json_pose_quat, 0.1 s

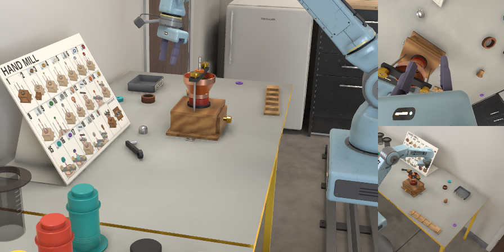R 679 -37 959, 15 16 -98, 74 -67 0, 50. Base. Camera 230 1432 1312, 23 -91 -35, -97 -25 2
{"arm": {"position": [0.679, -0.037, 0.959], "rotation": [0.044, -0.909, -0.401, -0.102], "gripper": 0.050}, "base": [0.000, 0.000, 0.000]}

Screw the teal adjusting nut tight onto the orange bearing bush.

{"arm": {"position": [0.719, -0.071, 0.936], "rotation": [0.048, -0.932, -0.327, -0.151]}}
